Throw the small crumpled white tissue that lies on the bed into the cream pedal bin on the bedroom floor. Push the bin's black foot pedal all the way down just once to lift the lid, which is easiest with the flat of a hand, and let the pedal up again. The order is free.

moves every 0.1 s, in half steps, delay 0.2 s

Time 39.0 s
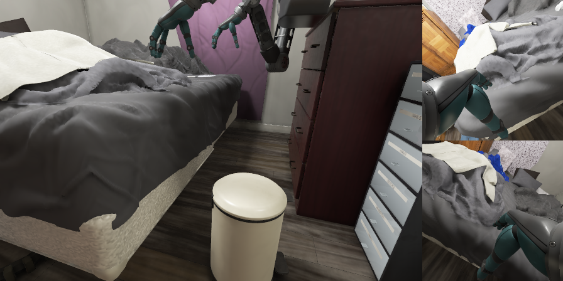C520 R518479522500600500404500529096t515488623i521606624m504606625r487607622e592497552 L474495423500600500596500471096t515512623i521394624m504394625r487393622e576447373

hold
R488502511e488500517
R470506526e469502543
R450512545e452500571
R434514560501498503500e447496584
R425514570e460492571
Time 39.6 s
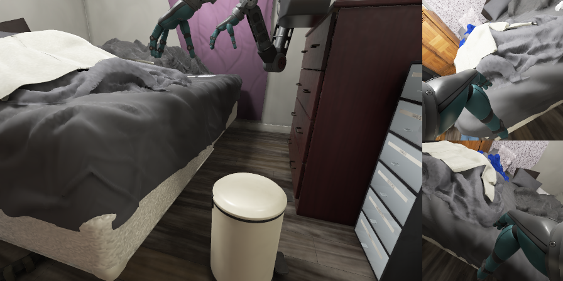C520 R513481527500600500404500529096t515488623i521606624m504606625r487607622e586497559 L474495423500600500596500471096t515512623i521394624m504394625r487393622e577447373

R420516573499498502500e474492548
R418520572499498502500e476490543
R417520574e467484569
R416518576501498504500e460472598
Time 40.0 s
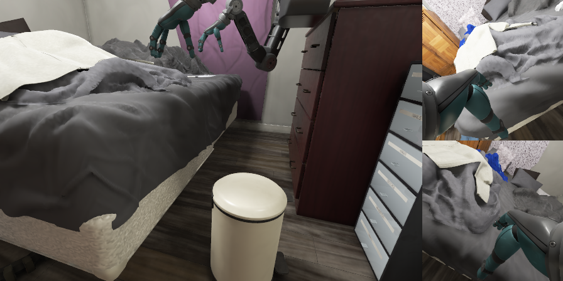C520 R497484541499600500404499527096t515488623i521606624m504606625r487607622e579495571 L474495423500600500596500471096t515512623i521394624m504394625r487393622e577447373

R416518578501498504500e458460610
R418520578501498503500e467460588
R419520575501498503500e474468555
R420520573
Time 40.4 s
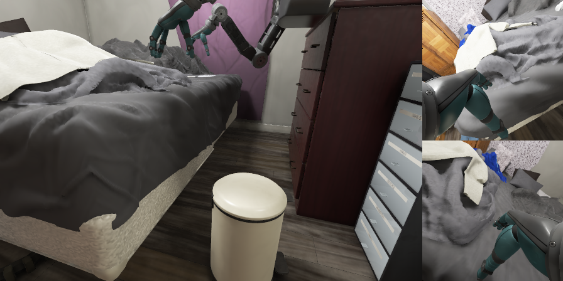C520 R479488557498600501403498526096t515488623i521606624m504606625r487607622e570488590 L474495423500600500596500471096t515512623i521394624m504394625r487393622e577447373

R418522572499498504500
R417522574501496504500
R418522576
R418522576501498503500
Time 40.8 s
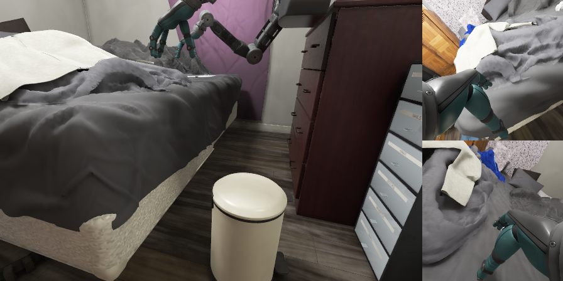C520 R464492569496600500403497525096t515488623i521606624m504606625r487607622e566484594 L474495423500600500596500471096t515512623i521394624m504394625r487393622e577447373

R419524575501498503500
R420524573501496503500
R420524573501496504500e456458511
R423524569e454452512
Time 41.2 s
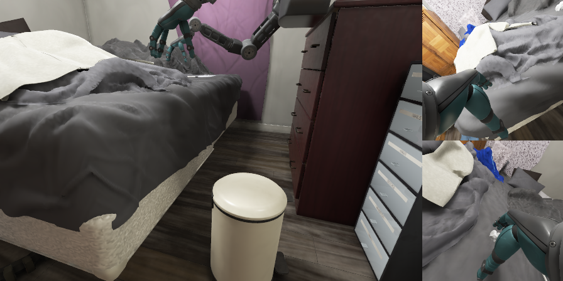C520 R444497587496600501403495523096t515488623i521606624m504606625r487607622e556476597 L474495423500600500596500471096t515512623i521394624m504394625r487393622e576447373

R428524567503498503500e454450506
R440520556503498503500
R453516541
R471512524501498503500
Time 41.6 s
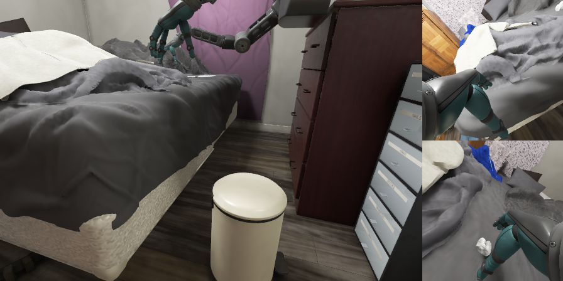C520 R429501601494600501403494522096t515488623i521606624m504606625r487607622e546465598 L474495423500600500596500471096t515512623i521394624m504394625r487393622e576447373

hold
hold
R501502498
hold
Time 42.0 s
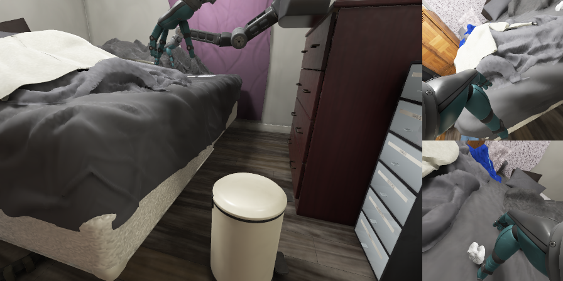C520 R426502604493600501402493521096t515488623i521606624m504606625r487607622e543462597 L474495423500600500596500471096t515512623i521394624m504394625r487393622e576447373

R498508499t500507501i500494501m500493500r500493500
R497534497t500512501i500488501m500488500r500488500
R496564494t500513501i500486501m500488500r500488500
R496580494t500513500i500488500m500488500r500488500
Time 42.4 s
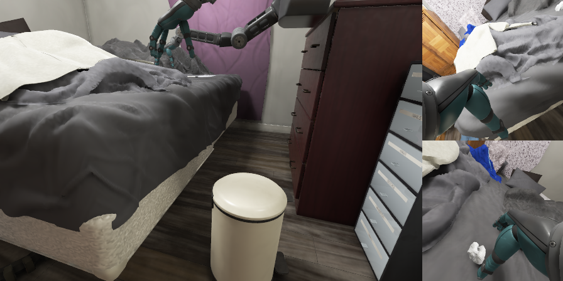C520 R425505604492600501402492521091t515494624i521599625m504600625r488600622e543463597 L474495423500600500596500471096t515512623i521394624m504394625r487393622e576447373

R494576498t500512500i500489500m500488500r500488500
R496560501502500501500t500513500i500489500m500488500r500488500
R497542501t500513500i500489500m500488500r500488500
R498522499t500511500i500488500m500488500r500488500
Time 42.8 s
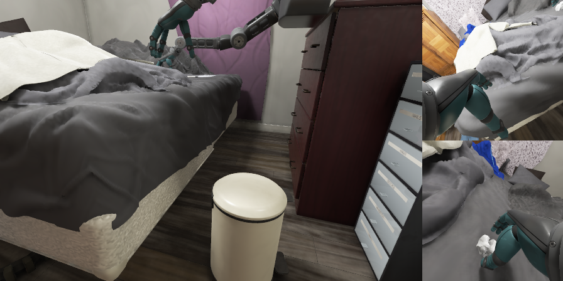C520 R424520603493600502402493521060t515509624i521584626m504585625r488585622e541463592 L474495423500600500596500471096t515512623i521394624m504394625r487393622e576447373

Rt500510500i500488500m500488500r500488500
Rt500509500i500488500m500488500r500488500
Rt500510500i500489500m500488500r500488500
Rt500511500i500494500m500494500r500495500
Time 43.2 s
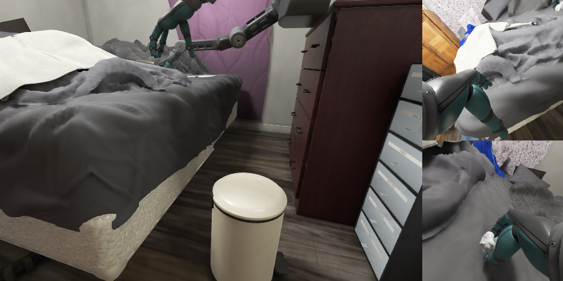C520 R424523603493600502402492521036t515520625i521570626m504571626r488571622e540462591 L474495423500600500596500471096t515512623i521394624m504394625r487393622e576447373

R502498501t500508499i500495499m500494499r500496500
R504484499499494502500t500507499
R507466498499488504500m500497499r500493500
R517446493498482506500t501509498i500495499m500497499
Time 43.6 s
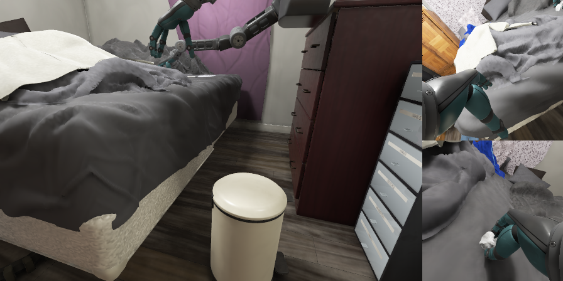C520 R424522603492600502402492519025t515525625i521564625m504566626r488564622e541463592 L474495423500600500596500471096t515512623i521394624m504394625r487393622e576447373

R530434485499476508500t501513497i500493498m500496498
R556436470499468508500t501514496i500493498m500495498
R574446459499466508500t501512497
R577464458498470506500
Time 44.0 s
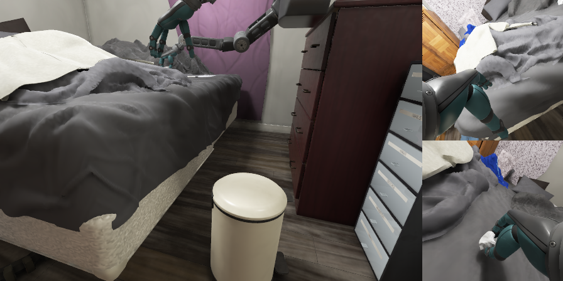C520 R430509600487599500401487503018t515530624i521561625m504565625r488558622e551470600 L474494423500600500596500471096t515512623i521394624m504394625r487393622e577447373

R562480465499478504500i499495499e559524532
R534492480499488502500
Ri499495499m500496499r500499500
R501500498498498499500i500494499
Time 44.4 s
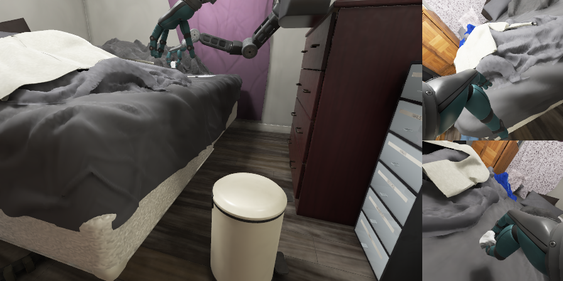C520 R443504593483599497402483487015t515532623i521560625m504564625r488558622e562476606 L474495423500600500596500471096t515512623i521394624m504394625r487393622e576447373

R500500500
Rt501509498m501496499
Rm501495499r500499500
hold
